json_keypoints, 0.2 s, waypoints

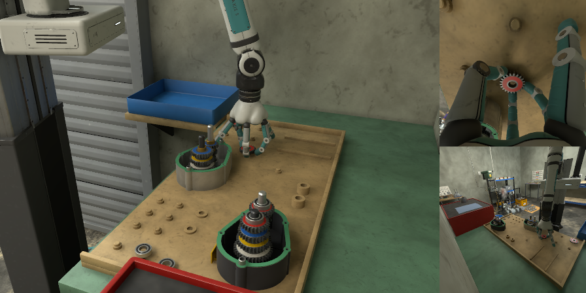R 542 35 27, 0 1 -100, 49 -87 0, 42, tips 0 -29 146, 103 -33 138, 17 24 147, -17 24 147, -103 -34 138. Base. Camera 527 -1002 527, -6 90 -43, 100 6 0
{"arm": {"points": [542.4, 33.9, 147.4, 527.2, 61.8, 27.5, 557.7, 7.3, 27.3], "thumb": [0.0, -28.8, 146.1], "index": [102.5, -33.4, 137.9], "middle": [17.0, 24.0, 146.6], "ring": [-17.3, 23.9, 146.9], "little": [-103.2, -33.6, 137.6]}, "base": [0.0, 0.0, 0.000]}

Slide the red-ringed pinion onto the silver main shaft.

{"arm": {"points": [542.3, 33.8, 149.5, 530.7, 55.3, 29.6, 554.0, 13.7, 29.4], "thumb": [0.0, -22.1, 143.4], "index": [96.5, -31.4, 141.8], "middle": [13.0, 18.7, 144.3], "ring": [-12.9, 17.7, 144.4], "little": [-100.2, -32.6, 140.0]}, "base": [0.0, -0.1, 0.000]}
